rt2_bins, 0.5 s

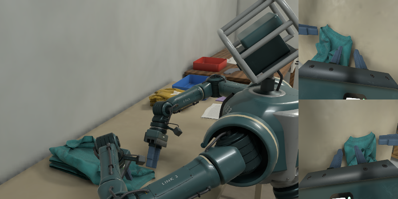R 415 -46 36, -2 50 -87, -1 87 50, 37. L 433 114 36, 0 -50 -87, -1 87 -50, 36. Base. Camera -121 1066 676, 42 -86 -30, -90 -44 0

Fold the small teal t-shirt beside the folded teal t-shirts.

0 127 130 120 128 128 128 169 129 126 119 128 128 128 170 128 128 128
